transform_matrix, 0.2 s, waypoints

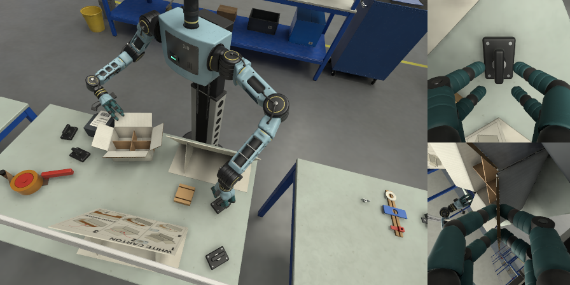R 414 -188 929, 7 89 -44, -43 -37 -82, 0, tips 19 -7 130, 19 6 131, -19 6 131, -19 -6 131. L 407 499 890, 0 1 -100, 25 97 1, 34, tips 19 25 131, 19 -25 131, -19 -25 131, -19 25 131. Base. Camera 762 636 1835, -49 -31 -81, -62 78 8
right matrix: 0.900 -0.430 0.073 0.414 -0.251 -0.374 0.893 -0.188 -0.357 -0.822 -0.444 0.929; gripper: 0.000; thumb: 0.019 -0.007 0.130; index: 0.019 0.006 0.131; middle: -0.019 0.006 0.131; ring: -0.019 -0.006 0.131
left matrix: -0.967 0.255 0.002 0.407 0.255 0.967 0.005 0.499 -0.001 0.006 -1.000 0.890; gripper: 0.034; thumb: 0.019 0.025 0.131; index: 0.019 -0.025 0.131; middle: -0.019 -0.025 0.131; ring: -0.019 0.025 0.131
base: 0.000 0.000 0.000

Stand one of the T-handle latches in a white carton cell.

right matrix: 0.922 -0.385 -0.028 0.429 -0.152 -0.428 0.891 -0.202 -0.355 -0.817 -0.454 0.929; thumb: 0.019 0.016 0.116; index: 0.019 -0.027 0.105; middle: -0.019 -0.027 0.105; ring: -0.019 0.027 0.105
left matrix: -0.967 0.254 0.002 0.407 0.254 0.967 0.005 0.500 -0.001 0.005 -1.000 0.890; middle: -0.019 -0.026 0.131
